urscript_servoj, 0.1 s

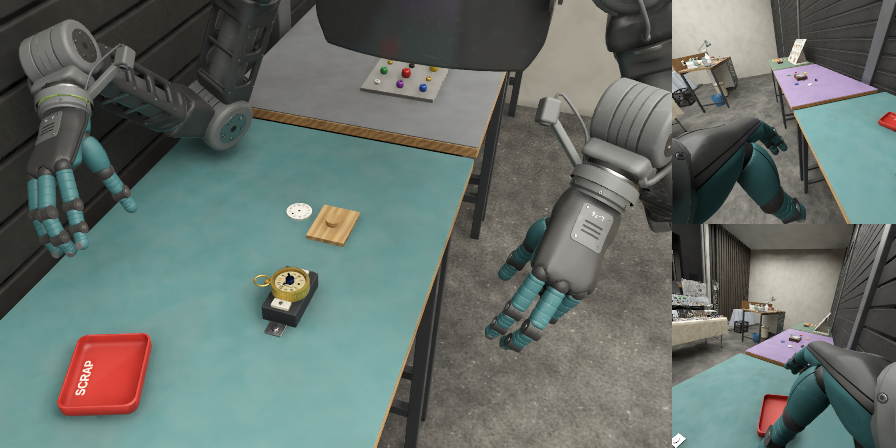R joints -1 16 22 130 55 -82 4, 467 -272 166, 19 50 -84, 95 10 28, 96, tips 15 -12 123, 21 106 124, 4 106 125, -13 107 122. L joints 1 26 -1 141 35 -92 42, 427 188 150, 2 -43 -90, -100 -9 2, 78, tips 15 0 124, 24 -91 125, 6 -95 125, -10 -40 66. Torso joints 391. Base. Camera 956 187 660, -73 -26 -63, -33 94 0
servoj([-0.0260, 0.2859, 0.3773, 2.2770, 0.9659, -1.4259, 0.0739]) # right
rq_move(0) # right
set_thumb([0.015, -0.012, 0.123]) # right
set_index([0.021, 0.106, 0.124]) # right
set_middle([0.004, 0.106, 0.125]) # right
set_ring([-0.013, 0.107, 0.122]) # right
servoj([0.0118, 0.4552, -0.0153, 2.4602, 0.6134, -1.5981, 0.7334]) # left
rq_move(49) # left
set_thumb([0.015, 0.000, 0.124]) # left
set_index([0.024, -0.091, 0.125]) # left
set_middle([0.006, -0.095, 0.125]) # left
set_ring([-0.010, -0.040, 0.066]) # left
set_torso([0.391])
set_base([0.000, 0.000, 0.0000])

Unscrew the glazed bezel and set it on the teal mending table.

servoj([-0.0256, 0.2852, 0.3761, 2.2782, 0.9650, -1.4262, 0.0759]) # right
servoj([0.1985, 0.5061, -0.3313, 2.4629, 0.4269, -1.7371, 0.6434]) # left
rq_move(77) # left
set_thumb([0.015, -0.005, 0.124]) # left
set_index([0.024, -0.086, 0.125]) # left
set_middle([0.006, -0.090, 0.125]) # left
